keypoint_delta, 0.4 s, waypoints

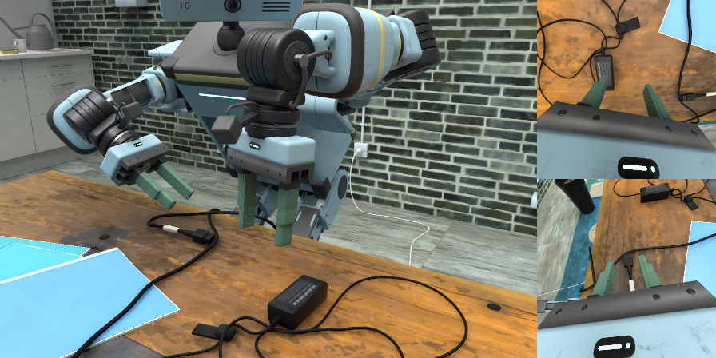R -156 280 750, 74 58 -35, -43 0 -90, 41. L -8 251 559, -8 100 -6, -66 0 75, 62. Camera 1138, 0 32 95, 100 1 0

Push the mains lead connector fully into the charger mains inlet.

R507508498499499500499499500 L516516455505502499530501526
